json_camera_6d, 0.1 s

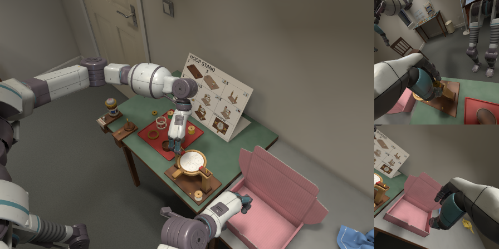R 134 276 872, 33 50 80, 69 -71 16, 56, tips 21 20 153, 30 96 155, 6 96 154. L -42 88 1238, 2 67 74, 15 -74 66, 21, tips 22 -37 153, 34 -77 155, 9 -80 155. Base. Camera 1164, -3 -66 -75
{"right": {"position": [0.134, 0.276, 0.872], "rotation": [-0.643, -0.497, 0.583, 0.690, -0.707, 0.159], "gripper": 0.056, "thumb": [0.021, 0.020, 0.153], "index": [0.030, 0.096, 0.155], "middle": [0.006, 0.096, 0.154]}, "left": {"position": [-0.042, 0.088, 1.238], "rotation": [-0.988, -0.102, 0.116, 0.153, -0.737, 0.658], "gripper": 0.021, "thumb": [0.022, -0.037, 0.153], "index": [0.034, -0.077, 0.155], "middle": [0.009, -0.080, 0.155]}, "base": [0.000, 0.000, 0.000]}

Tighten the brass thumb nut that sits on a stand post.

{"right": {"position": [0.134, 0.277, 0.872], "rotation": [-0.643, -0.496, 0.583, 0.690, -0.707, 0.159], "gripper": 0.055, "thumb": [0.022, 0.020, 0.153], "index": [0.030, 0.096, 0.155], "middle": [0.006, 0.096, 0.154]}, "left": {"position": [-0.042, 0.088, 1.238], "rotation": [-0.988, -0.102, 0.116, 0.153, -0.737, 0.659], "gripper": 0.005, "thumb": [0.024, -0.060, 0.146], "index": [0.032, -0.067, 0.152], "middle": [0.008, -0.067, 0.150]}, "base": [0.000, 0.000, 0.000]}
